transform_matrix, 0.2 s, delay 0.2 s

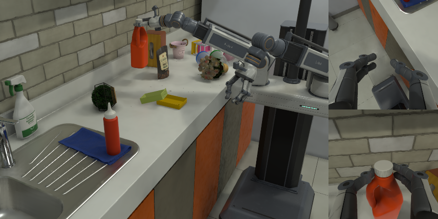R 187 -802 345, -5 -98 -19, -100 5 0, 35, tips 0 -24 145, 12 24 146, -12 31 146. L 558 -143 197, 45 -27 -85, -53 -85 -1, 31, tips 0 25 146, 12 -23 147, -12 -23 147. Camera 1762 197 766, -79 -42 -45, -47 88 0
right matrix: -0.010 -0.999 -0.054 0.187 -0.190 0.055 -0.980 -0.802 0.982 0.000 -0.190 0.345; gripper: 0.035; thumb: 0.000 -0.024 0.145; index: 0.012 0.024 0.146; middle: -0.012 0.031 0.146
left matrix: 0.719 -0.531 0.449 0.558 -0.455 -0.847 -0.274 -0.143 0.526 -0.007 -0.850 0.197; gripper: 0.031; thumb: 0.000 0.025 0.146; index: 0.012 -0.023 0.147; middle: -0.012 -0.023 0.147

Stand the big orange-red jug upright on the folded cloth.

right matrix: 0.030 -0.987 0.160 0.270 -0.188 -0.162 -0.969 -0.759 0.982 -0.001 -0.190 0.364; gripper: 0.020; thumb: 0.000 -0.008 0.139; index: 0.012 0.012 0.142; middle: -0.012 0.016 0.143
left gripper: 0.030; middle: -0.012 -0.024 0.147
